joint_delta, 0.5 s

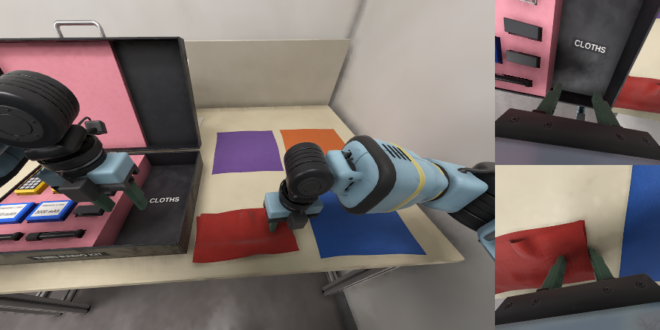R joints 110 32 -83 121 82 -94 80, 406 -91 13, 0 4 -100, 14 -99 -4, 45. L joints 119 59 -71 128 99 -104 73, 402 254 122, 1 0 -100, 6 -100 0, 57. Torso joints 339. Base. Head 0 45. Camera 217 0 422, 71 0 -71, 0 -100 0

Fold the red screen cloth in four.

R495501499502495508501495 L500500500500500500499500 B500500500
